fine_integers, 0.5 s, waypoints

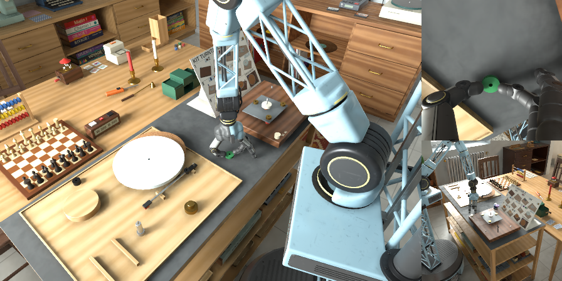R 441 -269 832, -6 -3 -100, -87 -50 7, 27, tips 0 -28 158, 30 97 176, 0 22 160, -30 96 175. Base. Camera 223 590 1709, 25 -70 -67, -95 -32 -1
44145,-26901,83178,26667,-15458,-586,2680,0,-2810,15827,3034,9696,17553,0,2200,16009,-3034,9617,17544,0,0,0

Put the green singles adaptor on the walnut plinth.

44125,-26968,83756,26662,-15450,-599,1196,0,-1643,15299,3034,9517,17640,0,444,15096,-3034,9482,17625,3,-2,3
